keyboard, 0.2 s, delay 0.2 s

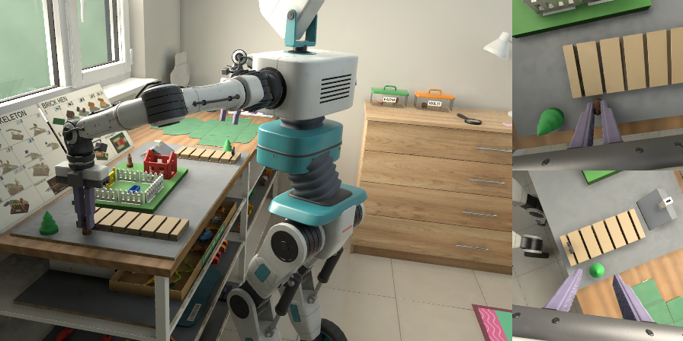R -90 487 1948, -13 98 -16, -75 0 66, 63. L -432 600 1172, 0 100 0, 98 0 -20, 13. Base. Camera 641, 2 34 94, 100 -5 0

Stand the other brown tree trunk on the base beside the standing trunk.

L> r16 w4 x13
